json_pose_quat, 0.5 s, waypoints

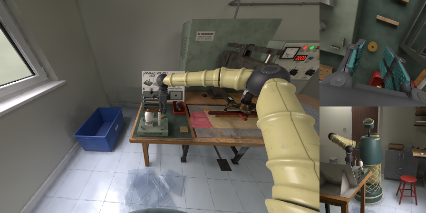R 801 15 87, -1 -1 -100, 100 2 -1, 44. Head 3 34. Camera 139 4 570, 82 4 -57, 5 -100 0
{"arm": {"position": [0.801, 0.015, 0.087], "rotation": [0.002, -0.701, -0.713, 0.005], "gripper": 0.044}, "head": [0.052, 0.601]}

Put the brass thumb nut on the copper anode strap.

{"arm": {"position": [0.801, 0.015, 0.076], "rotation": [0.000, -0.702, -0.713, 0.003]}}
